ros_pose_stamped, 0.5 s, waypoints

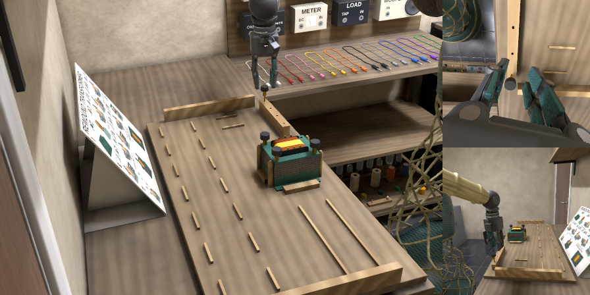R 559 -416 139, 1 1 -100, 88 -47 0, 36. Camera 1353 738 728, -41 -76 -51, -86 50 -5
pose: {position: {x: 0.5593, y: -0.4155, z: 0.1395}, orientation: {x: -0.858, y: -0.514, z: -0.007, w: 0.002}}
gripper: {position: 0.0364}

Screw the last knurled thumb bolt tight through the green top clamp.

pose: {position: {x: 0.5413, y: -0.4427, z: 0.1368}, orientation: {x: -0.802, y: -0.598, z: -0.003, w: 0.000}}
